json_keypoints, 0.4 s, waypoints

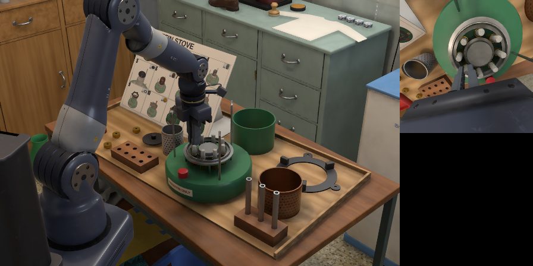R 458 -157 130, 1 0 -100, -57 -82 0, 10. Base. Camera -803 -616 946, 81 28 -51, 32 -95 -2
{"arm": {"points": [457.0, -157.1, 250.0, 466.4, -144.6, 130.1, 449.0, -169.5, 130.0]}, "base": [0.0, 0.0, 0.000]}

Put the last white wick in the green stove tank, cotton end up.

{"arm": {"points": [456.3, -157.0, 248.3, 462.9, -148.7, 128.4, 451.3, -165.4, 128.3]}}
